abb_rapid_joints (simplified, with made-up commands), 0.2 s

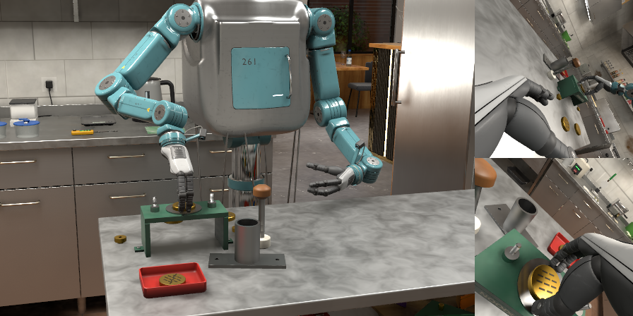R joints 18 48 -28 94 29 -57 36, 484 -374 116, 0 0 -100, 99 -15 0, 60, tips 14 9 125, 21 84 126, 4 83 125. L joints 3 8 -4 63 101 -77 -6, 326 69 97, -37 -92 13, -87 39 31, 96, tips 15 12 123, 21 -106 124, 4 -106 125. Torso joints 514. Base. Camera 1804 -781 556, -90 37 -23, 38 92 1
T_ROB_R: MoveAbsJ [17.7,47.7,-27.6,94.1,28.7,-57.0,36.3], v10, fine, tool0;
T_ROB_R: g_MoveTo 59.9;
T_ROB_R: Set_thumb [14.1,8.7,124.6];
T_ROB_R: Set_index [21.1,84.1,125.6];
T_ROB_R: Set_middle [3.8,83.0,125.4];
T_ROB_L: MoveAbsJ [2.7,8.4,-3.8,62.9,100.5,-76.6,-6.4], v10, fine, tool0;
T_ROB_L: g_MoveTo 96.0;
T_ROB_L: Set_thumb [15.1,11.9,123.1];
T_ROB_L: Set_index [21.2,-105.6,124.3];
T_ROB_L: Set_middle [4.1,-106.2,125.3];
Set_torso [514.0];
Set_base [0.0,0.0,0.0];

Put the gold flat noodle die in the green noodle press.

T_ROB_R: MoveAbsJ [18.2,48.8,-27.1,96.1,29.9,-58.9,36.4], v80, fine, tool0;
T_ROB_R: g_MoveTo 65.5;
T_ROB_R: Set_thumb [15.1,6.9,124.6];
T_ROB_R: Set_index [21.1,86.1,125.6];
T_ROB_R: Set_middle [3.8,87.0,125.4];
Set_base [-0.1,-0.2,0.0];
